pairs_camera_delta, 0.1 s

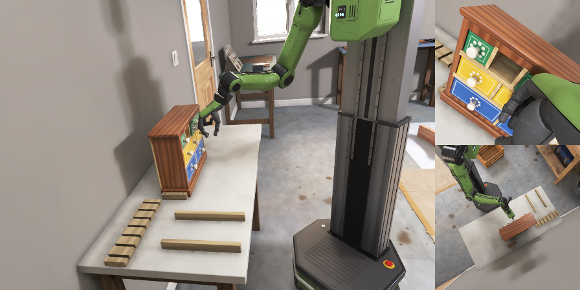R -27 -48 1200, 13 92 37, -99 9 14, 19, tips 15 30 124, 24 63 126, 6 63 125, -10 40 66. Base. Camera 663, -11 -90 -42

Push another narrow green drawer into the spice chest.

position x=-2 y=-1 z=+0 grip=-1 thumb thumb_x=+0 thumb_y=-1 thumb_z=+0 index index_x=+0 index_y=-1 index_z=+0 middle middle_x=-1 middle_y=+0 middle_z=+0 ring ring_x=+0 ring_y=+0 ring_z=+0 | base forward=+0 left=+0 turn_left=+0.0
